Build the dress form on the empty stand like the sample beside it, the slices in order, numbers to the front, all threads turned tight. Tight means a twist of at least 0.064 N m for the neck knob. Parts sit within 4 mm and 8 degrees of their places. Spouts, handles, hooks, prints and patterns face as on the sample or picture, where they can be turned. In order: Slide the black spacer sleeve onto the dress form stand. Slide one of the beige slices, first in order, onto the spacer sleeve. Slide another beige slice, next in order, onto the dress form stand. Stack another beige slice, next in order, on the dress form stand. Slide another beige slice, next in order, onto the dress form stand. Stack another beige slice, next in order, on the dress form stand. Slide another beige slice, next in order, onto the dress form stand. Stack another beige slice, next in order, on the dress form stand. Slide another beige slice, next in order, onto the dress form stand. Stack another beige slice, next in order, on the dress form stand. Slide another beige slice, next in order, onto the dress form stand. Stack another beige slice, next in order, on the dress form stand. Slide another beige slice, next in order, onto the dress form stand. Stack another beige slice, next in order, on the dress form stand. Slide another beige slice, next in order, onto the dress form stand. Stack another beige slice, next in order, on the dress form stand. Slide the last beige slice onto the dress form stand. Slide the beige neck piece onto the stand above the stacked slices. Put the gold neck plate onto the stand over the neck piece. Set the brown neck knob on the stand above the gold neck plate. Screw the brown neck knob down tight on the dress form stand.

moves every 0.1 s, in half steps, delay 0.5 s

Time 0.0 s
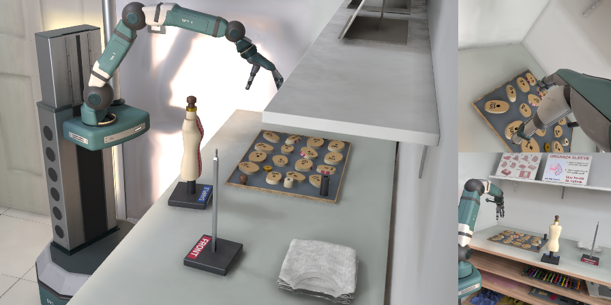C525 R540662744500600500600500493096t515488623i521606624m504606625e423601749

hold
R500498500
R500490500e500490500
R500480500e500480500
R500472500e500470500
R500464500e500462500
R500456500e500456500
R498448501e498456501
R498450501e498458501
R500452500e500458500
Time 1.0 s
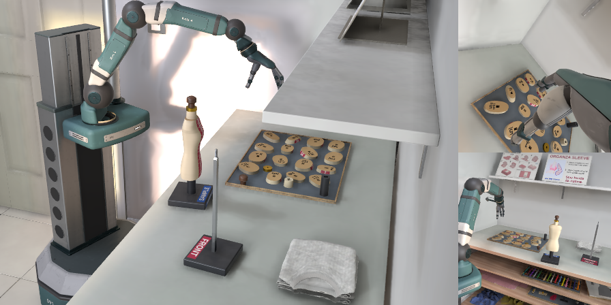C525 R540660744500600500600500493096t515488623i521606624m504606625e423599749

R502456499e500458500
R499458498e500458500
R500460500e500458500
R500458500e500458500
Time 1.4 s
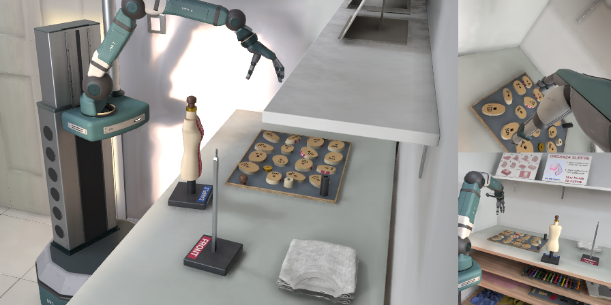C525 R539650744500600500600500493096t515488623i521606624m504606625e422590749

R500456500e500458500
R500458500e500458500
R500458500e500458500
R500460500e500458500
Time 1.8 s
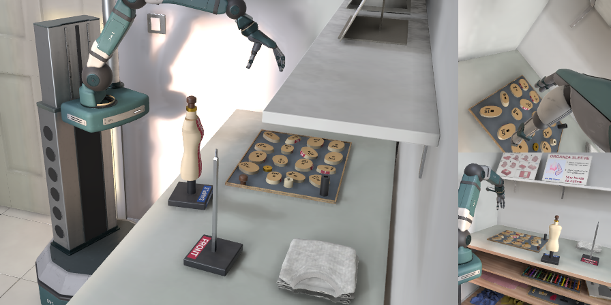C525 R539641744500600500600500493096t515488623i521606624m504606625e422581749

R500458500e500458500
R499456498e500458500
R499460498e500458500
R500460500e500458500
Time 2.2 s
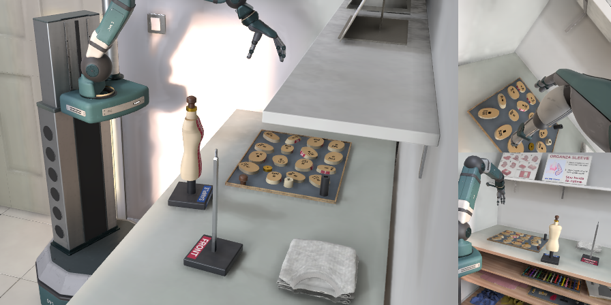C525 R539631744500600500600500493096t515488623i521606624m504606625e422572749

R500458500e500458500
R500458500e500458500
R500458500e500458500
R500458500e500458500
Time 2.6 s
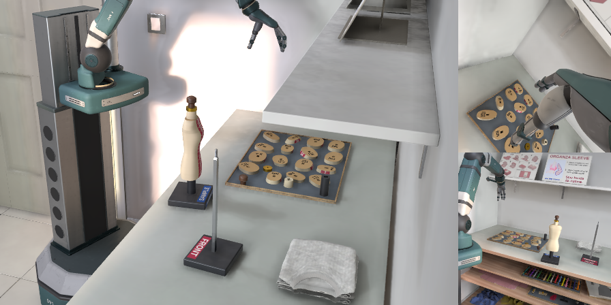C525 R540621744500600500600500493096t515488623i521606624m504606625e422561749

R500458500e500458500
R500460500e500458500
R500464500e500458500
R500470500e500458500
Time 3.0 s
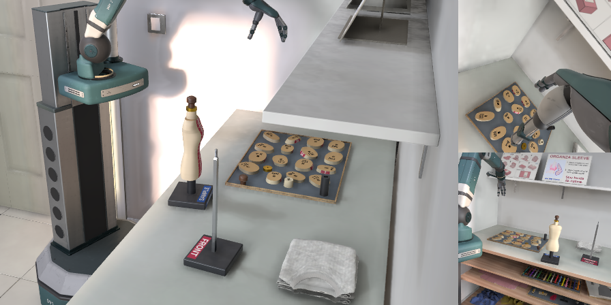C525 R540613744500600500600500493096t515488623i521606624m504606625e422554749

R498478501e500470500
Re500486500
hold
hold
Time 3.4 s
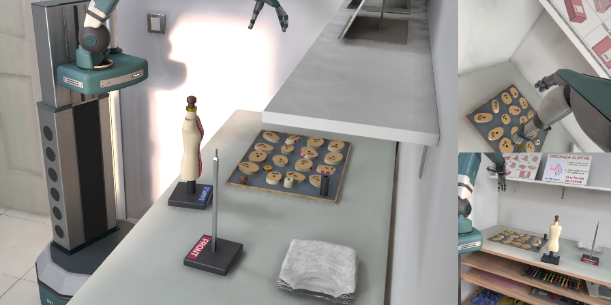C525 R540604744500600500600500493096t515488623i521606624m504606625e423543749

hold
Ri499500500m500491500
R499498498i497500500m500470494
Ri495500500m501447474
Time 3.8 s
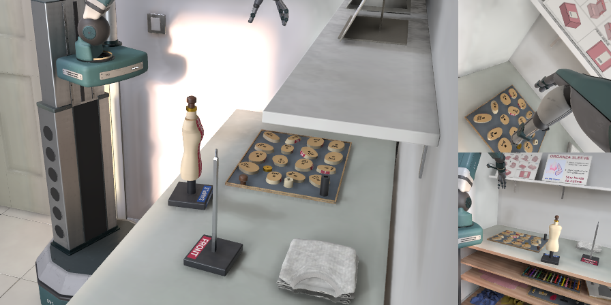C525 R539600744500600500600500493096t515488623i521606624m504606625e423538749

Ri495500500m502450453
R500498500m502470457
Rm501491475
hold
hold
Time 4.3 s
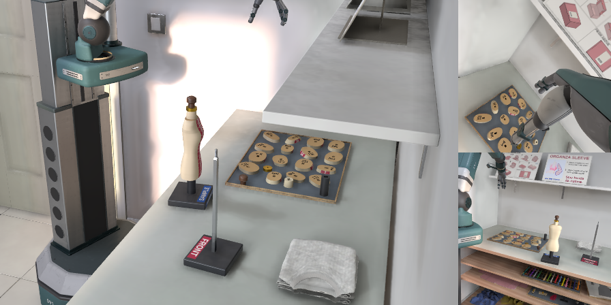C525 R539600744500600500600500493092t515488623i519606624m504585622e423539749

hold
hold
R499504496t500502501i500496501
R497510491500502500500t500511502i500483502
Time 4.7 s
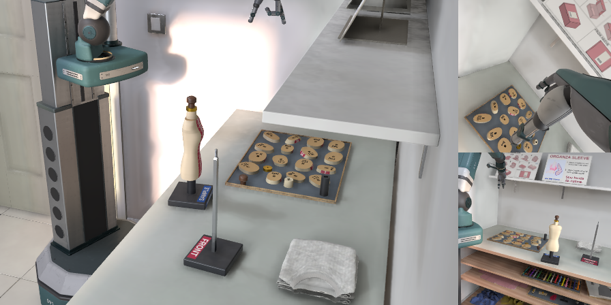C525 R539600744500600500600500493072t515488623i515605624m506544576e423539749

R494514485501504502500t500512501i500483501
R494516479500504504500t500513500i500487500
R493522475501504508500t500508500i500489500
R493526470500506513500i500487500
R492530467503506518500t500503498
R492534462502506523500t500509500i500495500
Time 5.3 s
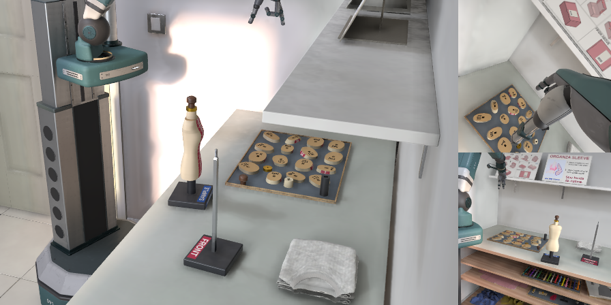C525 R539601743500600500600500492066t515490624i515599625m506544575e422539749

R491538459503508526500t500511500i500498500
R490542457505510530500t500511500
R490542455505510530500t500501500i500496500
R491542454504508528500t501513498i502483497m500500498
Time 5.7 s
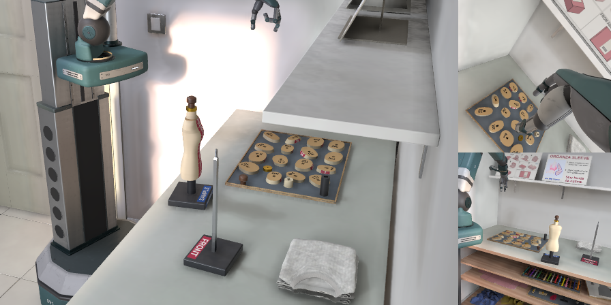C525 R537606738494600500599506489043t515504625i515580626m506544575e424540748

R491538459505508526500t500502500i500497500m500500499
R491536463504506522500t501518497i501488497m500500498
R492532467504506518500t499498500i498509501m500500501
R491528469503506514500
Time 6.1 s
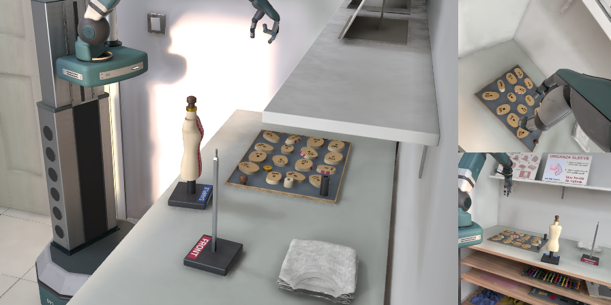C525 R535614730475597504595525483030t515514625i515575625m506544575e433545744

R493522475503504507500t499493501
R493518481501504504500
R494512485i500501500
R497508491
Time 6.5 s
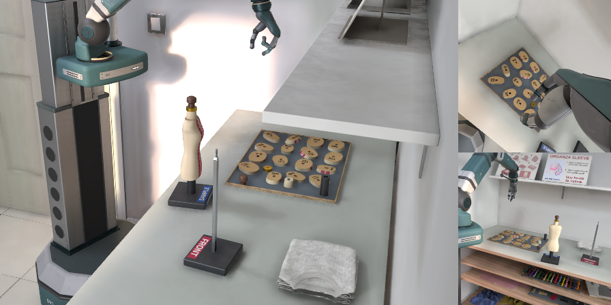C525 R532622722458590510588544480017t516522624i516566624m506544573e442554739

R498504494
hold
hold
hold
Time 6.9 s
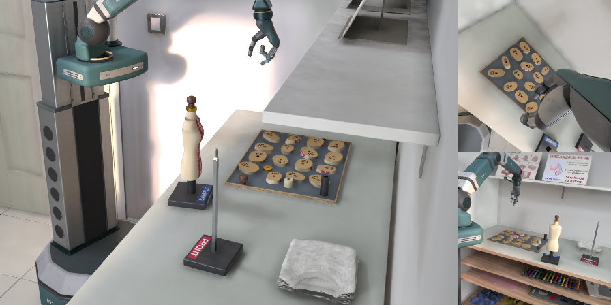C525 R531627716452587513584550477024t515520624i515573625m506544574e445558736

B503500500
B513500498
B527500496
B541500493
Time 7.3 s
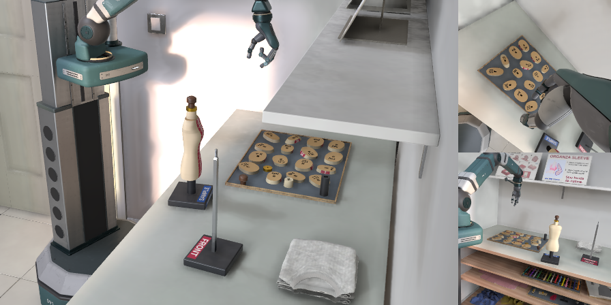C525 R530628715452587513583550477024t515519624i515574625m506544574e445558735

B551500492
B558499491
B561499490
B560499491
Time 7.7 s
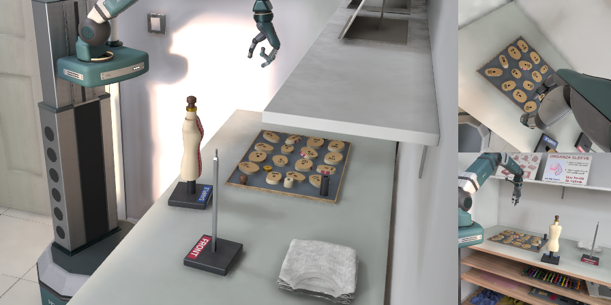C525 R532627713452587513584550477024t515519624i515574625m506544574e447558734

B556500493
B548500494
B538500494
B524500495
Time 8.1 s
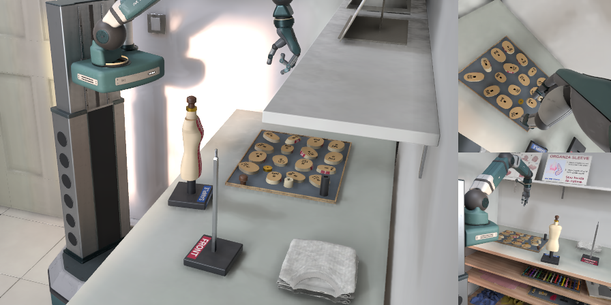C525 R549628694452587515583550474024t515519624i515574625m506544574e462558719

B510500498
hold
hold
R500500500
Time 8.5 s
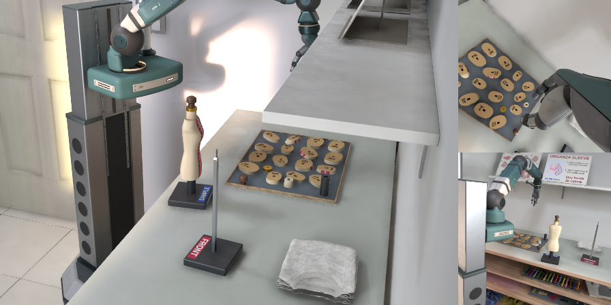C525 R565628676452587516582550473024t515519624i515574625m506544574e480558702

hold
hold
hold
hold
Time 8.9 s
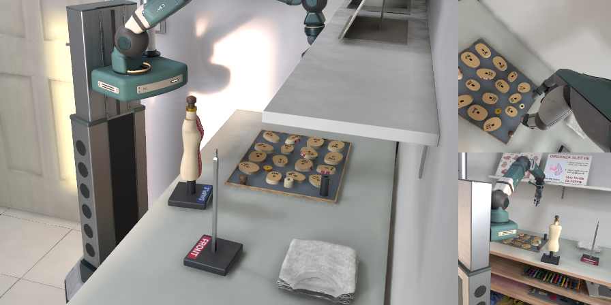C525 R567628672453587516582550472024t515519624i515574625m506544574e484558697

hold
R504512492t500503500i500497500
R508524486t501512498i501489498m500500498
R511536479500502500500t501505499i501495499m500500499
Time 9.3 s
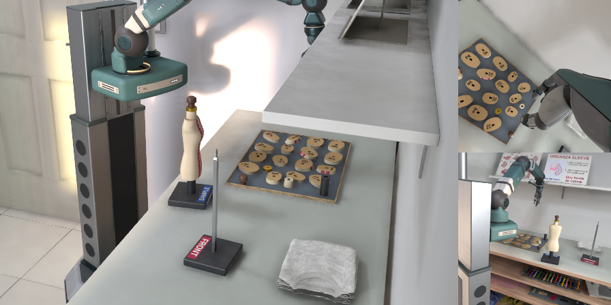C525 R568628672453587516582550472024t515519624i515574625m506544574e484558697

R514540475499500498500t500498501i500502501m500500501
R512540476497486497500
R512538481494472496500i499504501
R514542480490462491500
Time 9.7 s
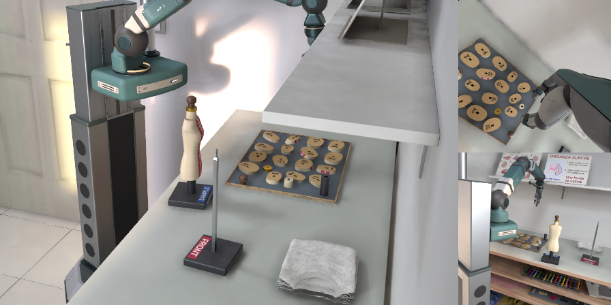C525 R568630672453587516582550472022t515521624i515572625m506544574e484558697

R516552475487458488500
R518562468483460483500
R518570463481464477500
R519578459476468470500
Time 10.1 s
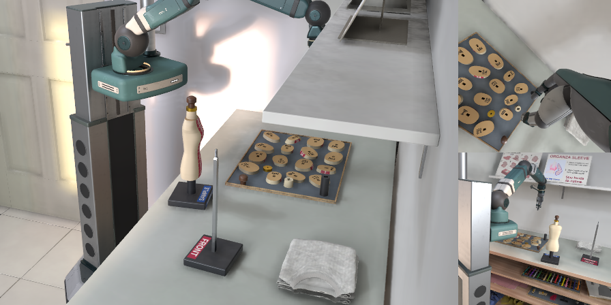C525 R571639666453588510585548479021t515522625i515572626m506543574e488564694

R519584454475474467500
R520588452474482465500
R523588453474488465500
R520590456477492468500
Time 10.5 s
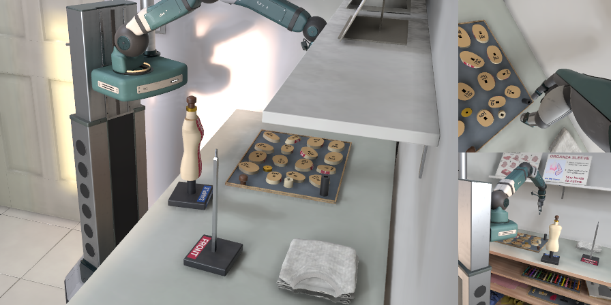C525 R575650660461592489592539498022t515521625i515573626m506544574e489566693

R517588460481496471500
R513580472485498478500
R508568482490498485500
R504550492
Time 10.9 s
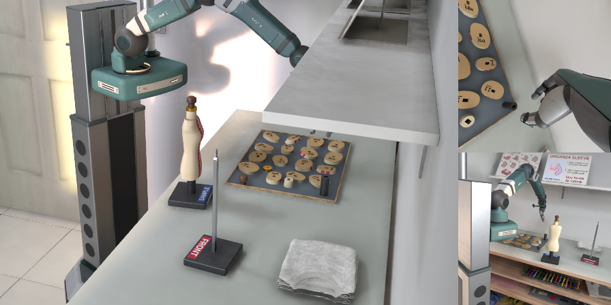C525 R580668649487594467598517509022t515521625i515573626m506544574e489567690

R500534496
R499518498499500498500
hold
hold
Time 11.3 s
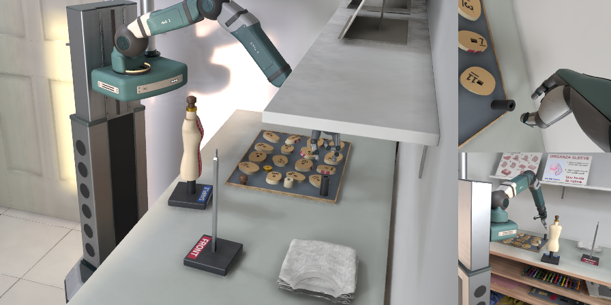C525 R585686642504589455599501511022t515521625i515573626m506544574e494577686

hold
R503508501498498501500
R505518502498496501500
R503532503496496500500
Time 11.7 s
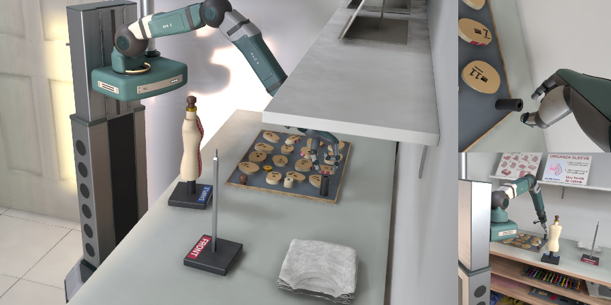C525 R585692641507588454599499512022t515521625i515573626m506544574e496583685

R501542502493494498500
R499544503
R500538500
R500528500
R500520500t500507500i500494500
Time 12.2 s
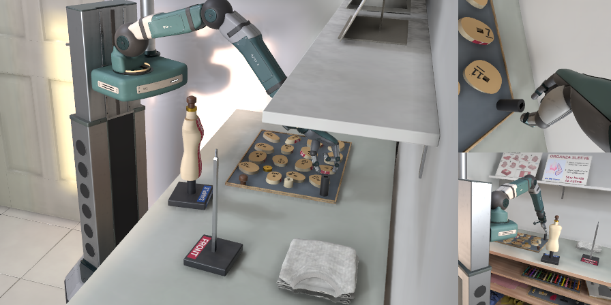C525 R586695641507588453599499513022t515521625i515573626m506544574e497586684

hold
Rt500507500i500494500
Rt500506500i500494500
Rt500502499i500497499
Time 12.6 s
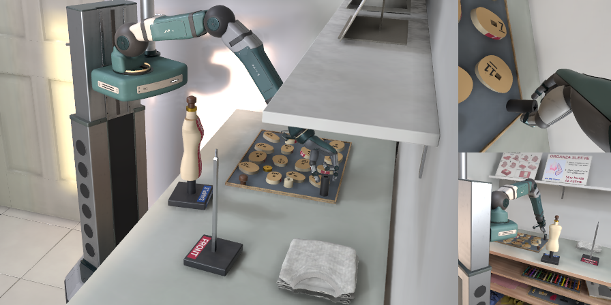C525 R586703641509586451599499516022t515521625i515573626m506544574e499592684

Rt501505498i501494498m500500498
Rm500500497
R500500500507506502500t501507499i501494499m500500497
R501502497518516502500t500506499i500495499m500500497
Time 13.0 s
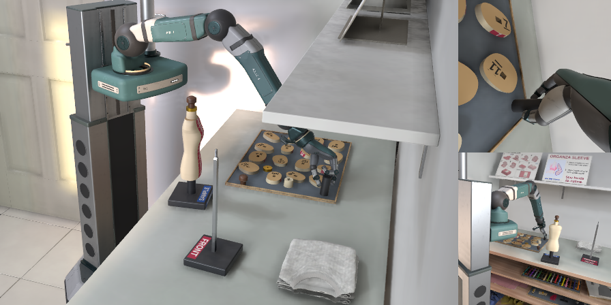C525 R586705641509586451599499516013t515527625i515567626m506544574e499593684

R502502495526526501500
R502502493534534500500m500500497
R502502493538542499500
R501504491539546496500
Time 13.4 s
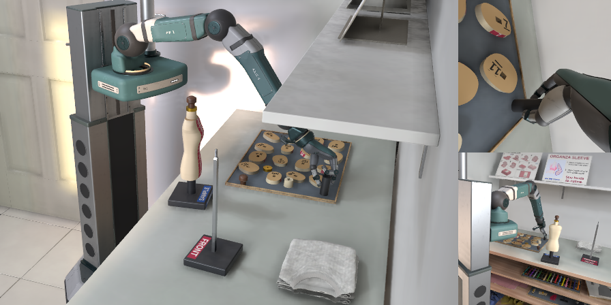C525 R586705641509586451599499516012t515528624i515566625m506544573e499593684

R499504492538548492500
R497506493536550489500
R495506493534550487500
R493506494532550484500
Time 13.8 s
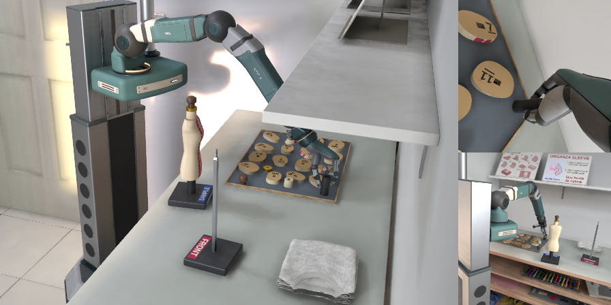C525 R586705641501594466600498498012t515528625i515566625m506544570e499594683

R493508494531550480500
R492508496530548478500
R492508496529546474500
R491508499527546471500
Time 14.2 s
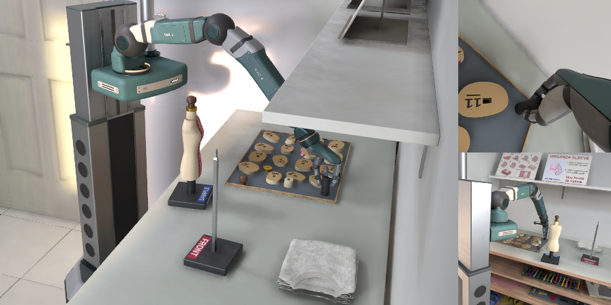C525 R586705640500600493593498463012t514528624i515566625m506544568e498596681

R491510499525544465500
R491510499524540461500
R489510500521536460500
R491512499518530463500
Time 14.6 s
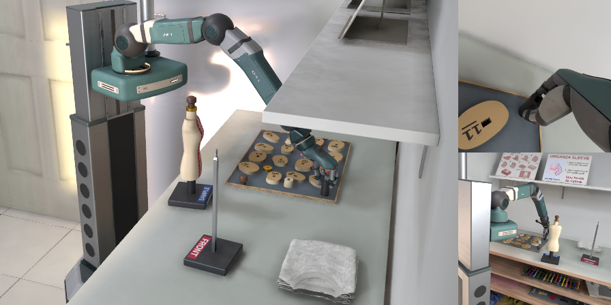C525 R586706640518597516570499429011t514528624i515566625m506544568e497595679

R494510500514522469500
R494508502509512479500
R498504501502504493500
R500500500496496508500
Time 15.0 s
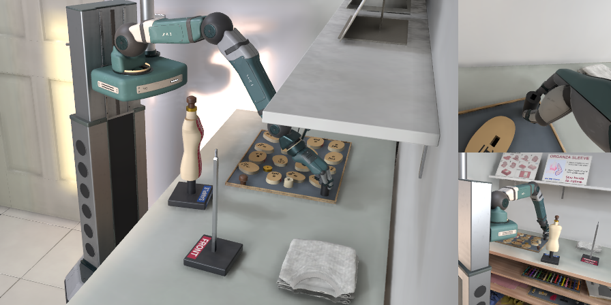C525 R585706640549584523545498411011t514528624i515566625m506544568e497595678

R503496501493490515500
R503492501492488518500
R502492499493490515500t502506499m500500499
R502490499496492512500
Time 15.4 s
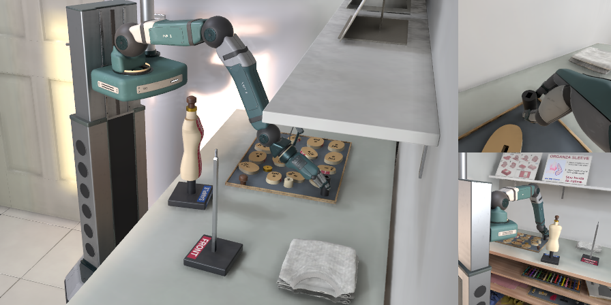C525 R585707640566572522532499405012t514528624i515566625m506544568e497597678

R502484499
R500478500
R498478501
R500480500
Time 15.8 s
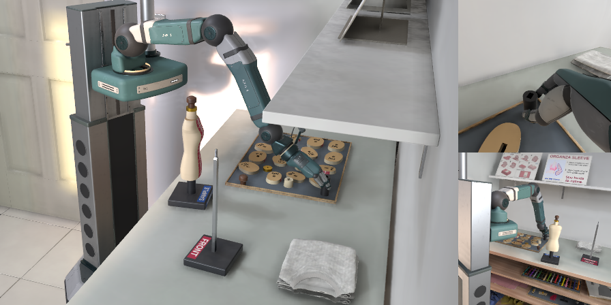C525 R585706640557579523539499408012t515528624i515566625m506544568e497595678

hold
R500496500
hold
R500500500t499505499i501494499
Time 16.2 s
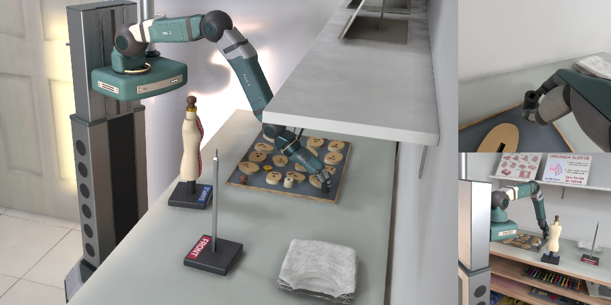C525 R585703640553581523541499409012t516528625i515566625m506544567e496592678

R500498500
R500486500
R497468497
R490448491500502500500
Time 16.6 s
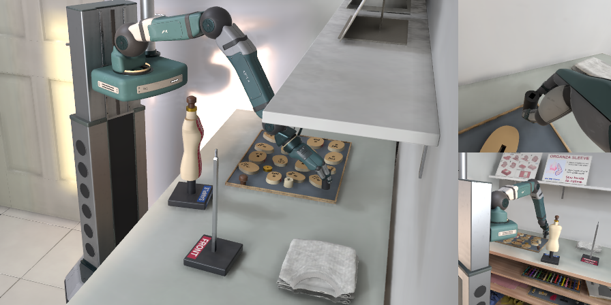C525 R585701640553581523541499409012t516528625i515566625m506544567e496590679

R482434481500504500500
R470424466500506500500
R457422454499508503500
R445428444499510503500
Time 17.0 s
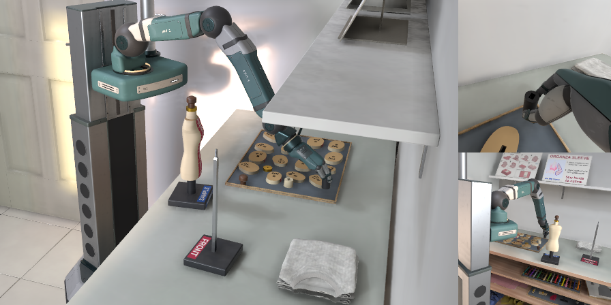C525 R585699640553581523541499409012t515528625i515566626m506544567e495587679

R440436437499512503500
R436444432499514503500
R436446430499514503500
R436448430499514503500
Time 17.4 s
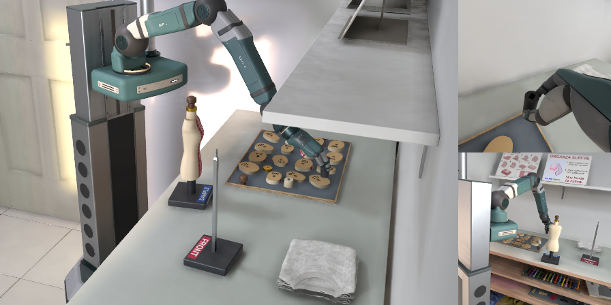C525 R581686636554581521538499408012t515528625i515566626m506544567e490578679

R435446428499514503500
R435448428499514503500
R435446428499514503500
R434446431499514503500
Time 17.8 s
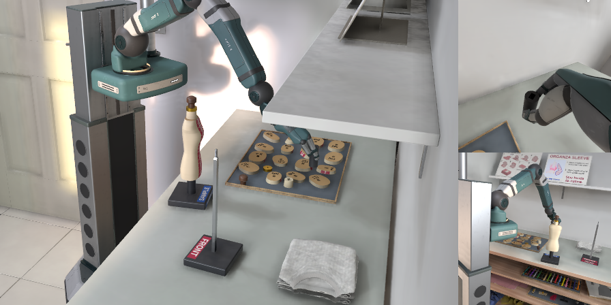C525 R567671621555582515529498404012t515528625i515566626m506544567e478564675

R434446431499514503500
R433448429499514503500
R435448428499512503500
R435446428499512503500
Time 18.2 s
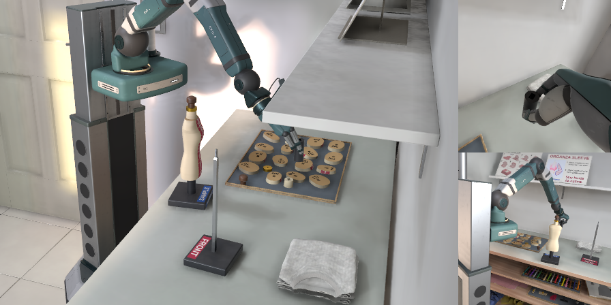C525 R553659606555583509518498402012t515528625i515566626m506544567e469557673

R434446431499512503500
R433446429499514503500
R433448429499514503500
R433450429499514503500
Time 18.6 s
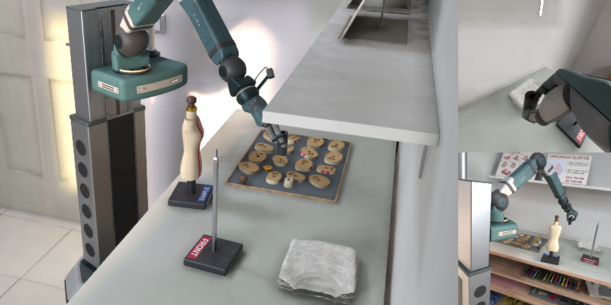C525 R541649593554584503509498400012t515528625i515566626m506544567e462553672

R432454427499514503500
R430460426499514503500
R430470428499514503500
R437482434498512501500
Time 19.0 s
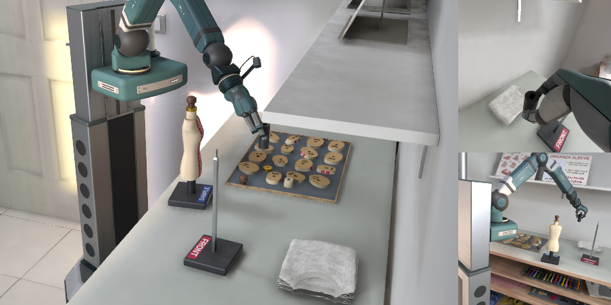C525 R527638578552585497500497400012t515528625i515566626m506544567e455550671

R446492446498510501500
R460498462500508500500
R473502474500506500500
R486500486
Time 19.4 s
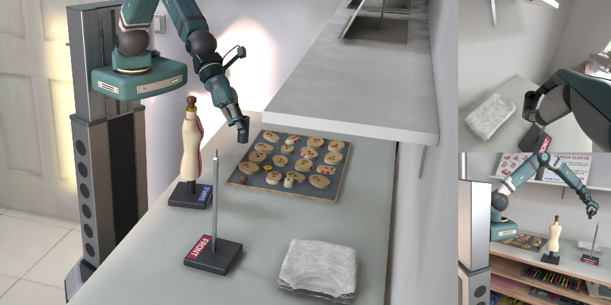C525 R513628562550586492490497401012t515528625i515566626m506544567e450551667

hold
hold
R498500501
R499500503
